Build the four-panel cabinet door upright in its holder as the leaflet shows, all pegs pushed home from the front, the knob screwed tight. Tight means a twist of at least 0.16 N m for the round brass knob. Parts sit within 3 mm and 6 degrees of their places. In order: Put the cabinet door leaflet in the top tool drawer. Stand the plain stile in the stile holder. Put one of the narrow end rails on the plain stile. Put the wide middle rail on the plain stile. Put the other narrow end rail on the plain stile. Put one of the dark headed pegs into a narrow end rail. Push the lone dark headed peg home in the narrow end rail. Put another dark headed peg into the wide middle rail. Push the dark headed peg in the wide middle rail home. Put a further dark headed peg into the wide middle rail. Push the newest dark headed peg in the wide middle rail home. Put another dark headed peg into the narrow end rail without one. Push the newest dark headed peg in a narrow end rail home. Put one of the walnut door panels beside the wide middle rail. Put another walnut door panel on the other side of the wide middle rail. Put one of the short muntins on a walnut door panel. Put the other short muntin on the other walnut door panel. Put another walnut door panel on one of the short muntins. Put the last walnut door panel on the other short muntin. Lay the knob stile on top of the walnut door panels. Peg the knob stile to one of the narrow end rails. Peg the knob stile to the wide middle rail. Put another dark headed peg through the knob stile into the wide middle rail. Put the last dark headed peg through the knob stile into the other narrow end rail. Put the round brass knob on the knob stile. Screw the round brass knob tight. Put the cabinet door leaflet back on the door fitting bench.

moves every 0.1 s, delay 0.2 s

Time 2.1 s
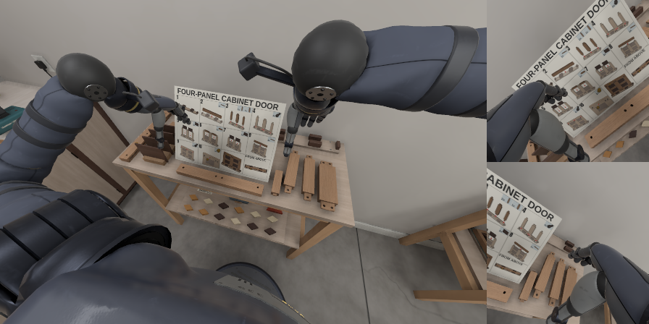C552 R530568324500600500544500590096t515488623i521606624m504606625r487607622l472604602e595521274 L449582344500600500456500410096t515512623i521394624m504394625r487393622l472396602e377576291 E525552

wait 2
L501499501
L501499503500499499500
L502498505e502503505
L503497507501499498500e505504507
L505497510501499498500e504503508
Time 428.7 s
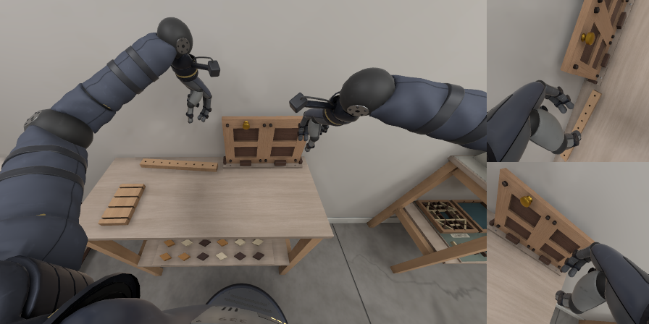C548 R546580343500600501500499600031t515524624i524570625m506570626r490540566l478539560e615538276 L459575371475593473460464416038t515480624i524427625m506426625r490460566l479461559e403553320 E512547

L492497499498490493500
L496498500499494497500
hold
hold
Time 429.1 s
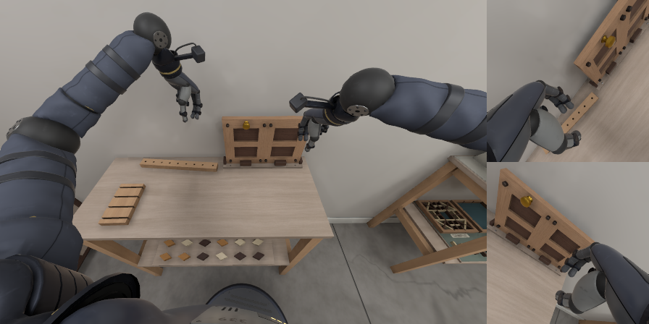C548 R546580343500600501500499600031t515524624i524570625m506570626r490540566l478539560e616538276 L456574370490594467470466411038t515480624i524427625m506426625r490460566l479461559e399555317 E512547

hold
L499500499
B500500502
B500500507
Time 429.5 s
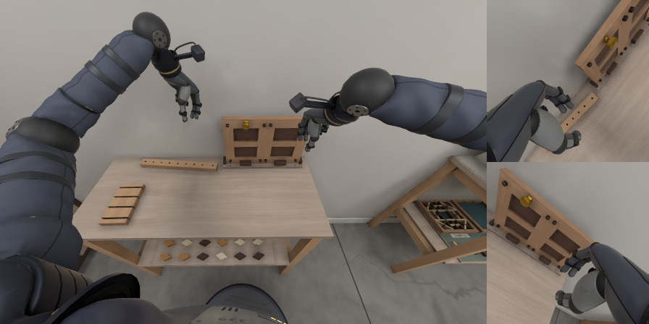C548 R546580343500600501500499600031t515524624i524570625m506570626r490540566l478539560e615538276 L456574370490594467471466411038t515480624i524427625m506426625r490460566l479461559e399555317 E512547

B500500514
B500500520
B500500525
R498500500 B500500530
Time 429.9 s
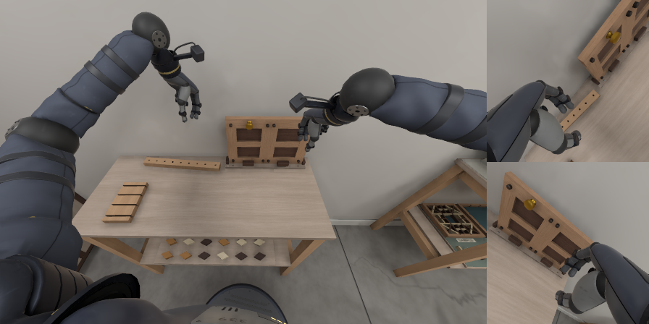C548 R546580343500600501500499600031t515524624i524570625m506570626r490540566l478539560e615538276 L456574370490594467471466411038t515480624i524427625m506426625r490460566l479461559e399555317 E512547

L499500500 B500500535
B500500540
B500500545
B500500550
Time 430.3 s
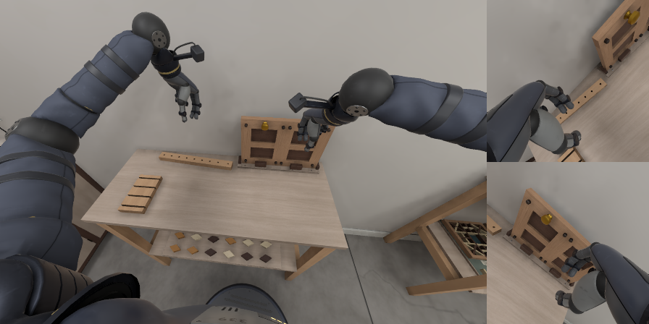C548 R545580343500600501500499600031t515524624i524570625m506570626r490540566l478539560e616538275 L456574370490594467471466411038t515480624i524427625m506426625r490460566l479461559e400555318 E512547

R499499500 L499500499 B500500555
B500500559
B500500562
L499499500 B500500566
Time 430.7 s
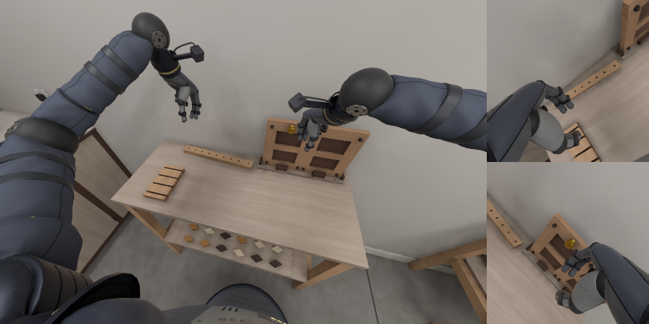C548 R545580344500600501500499600031t515524624i524570625m506570626r490540566l478539560e616538274 L456574370490594467471466411038t515480624i524427625m506426625r490460566l479461559e401555319 E512547

B499500569
B499500573
B500500576
R499500500 L499500499 B500500578
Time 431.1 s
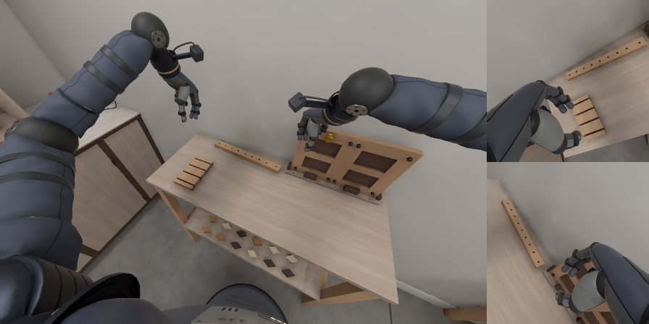C548 R545580344500600500500500600031t515524624i524570625m506570626r490540566l478539560e616538273 L455574370490594467471466411038t515480624i524427625m506426625r490460566l479461559e401555319 E512547

B500500579
B500500582
B500500584
B500500584
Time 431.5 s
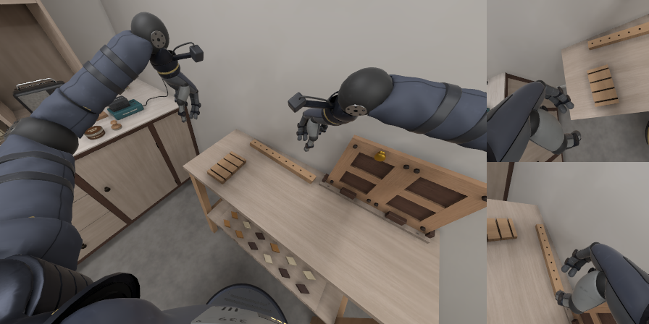C548 R545580344500600500500500600031t515524624i524570625m506570626r490540566l478539560e615538277 L455574370490594467471466411038t515480624i524427625m506426625r490460566l479461559e398555316 E512547

B500500585
B500500586
B500500586
B499500585
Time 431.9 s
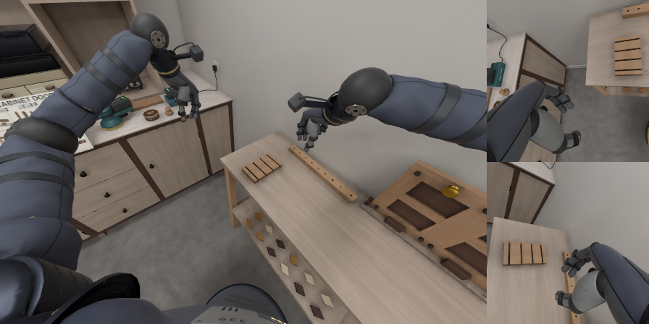C548 R545580344500600500500500600031t515524624i524570625m506570626r490540566l478539560e615538277 L455574370490594467471466411038t515480624i524427625m506426625r490460566l479461559e398555317 E512547

B499500584
B500500583
B500500581
B500500579
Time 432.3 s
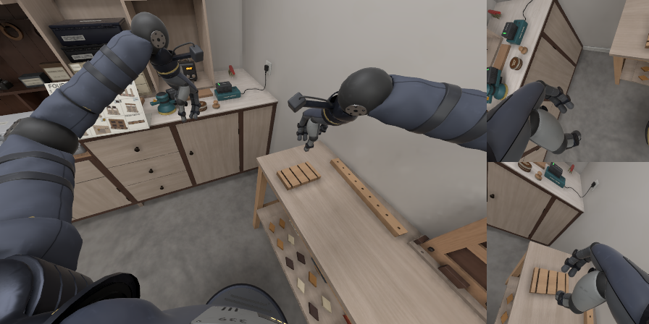C548 R545580344500600500500500600031t515524624i524570625m506570626r490540566l478539560e617538273 L455574370490594467471466411038t515480624i524427625m506426625r490460566l479461559e402555320 E512547

B500500577
B500500575
B500500572
B500500569
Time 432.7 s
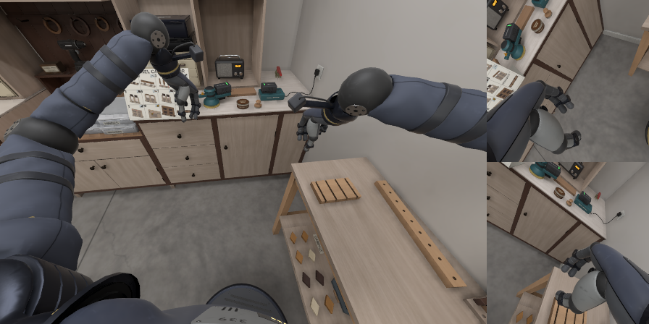C548 R545580344500600500500500600031t515524624i524570625m506570626r490540566l478539560e615538277 L455574370490594467471466411038t515480624i524427625m506426625r490460566l479461559e399555316 E512547

B500500565
B500500561
B500500557
B500500553
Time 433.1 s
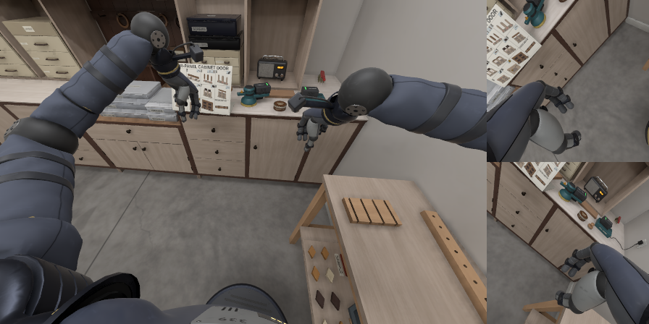C548 R545580344500600500500500600031t515524624i524570625m506570626r490540566l478539560e615538277 L455574370490594467471466411038t515480624i524427625m506426625r490460566l479461559e399555317 E512547

R501499499 B500501548
L501500500 B500501543
R501500499 B500501538
B500501533
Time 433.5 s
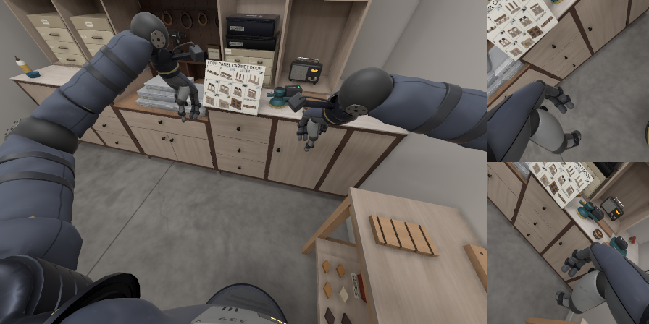C548 R545580344500600501500499600031t515524624i524570625m506570626r490540566l478539560e616538275 L455574370490594467471466411038t515480624i524427625m506426625r490460566l479461559e400555318 E512547

L501499499 B499501528
B499501523
L501499499 B500501518
R502500499 L502500500 B500501512
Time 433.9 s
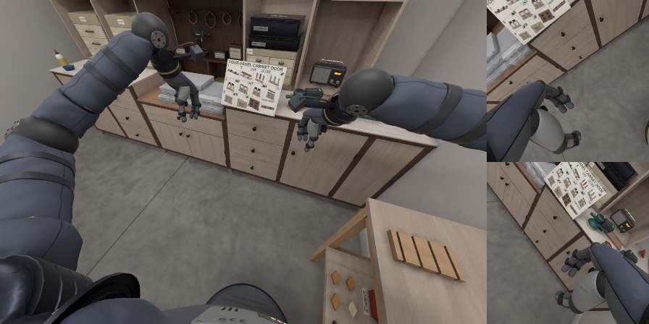C548 R545580344500600501500499600031t515524624i524570625m506570626r490540566l478539560e616538275 L456574370490594467471466411038t515480624i524427625m506426625r490460566l479461559e400555317 E512547

R502500500 B500501506
B502501501
B506501499
B512501497
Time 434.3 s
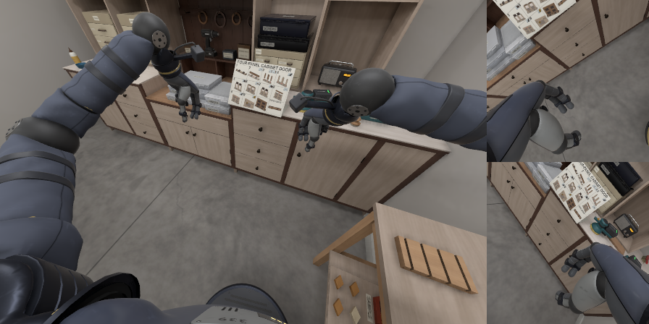C548 R546580343500600501500499600031t515524624i524570625m506570626r490540566l478539560e616538276 L456574370490594467471466411038t515480624i524427625m506426625r490460566l479461559e399555317 E512547

B518500494
L500501503 B524500491
B531500490
B537500489
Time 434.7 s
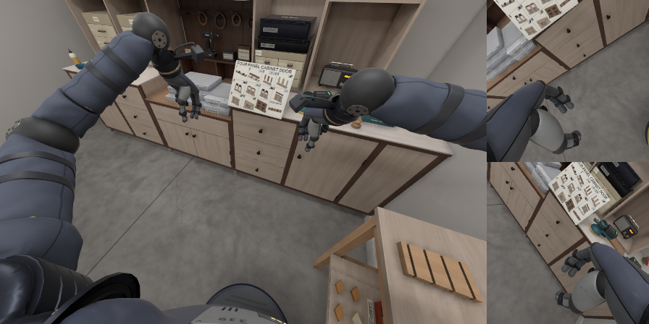C547 R546580344500600501500499600031t515524624i524570625m506570626r490540566l478539560e615538276 L456574370490594468471466411038t515480624i524427625m506426625r490460566l479461559e399555316 E512547

B542499487
B546499486
B551499487
B556499487
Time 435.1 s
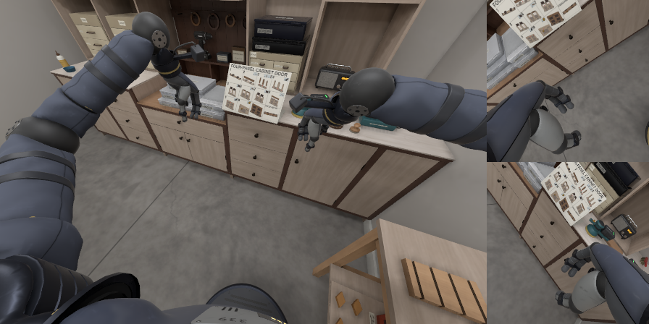C548 R546580344500600501500499600031t515524624i524570625m506570626r490540566l478539560e615538275 L456574370490594468471466411038t515480624i524427625m506426625r490460566l479461559e398555314 E512547

B560499486
B563498486
B565498486
B567498488
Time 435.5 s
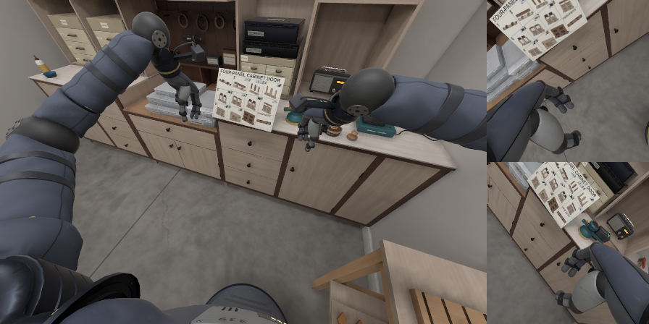C548 R546580344500600501500499600031t515524624i524570625m506570626r490540566l478539560e615538274 L456574370490594467471466411038t515480624i524427625m506426625r490460566l479461559e398555313 E512547

B569498489
B571498489
B571499489
B571499490
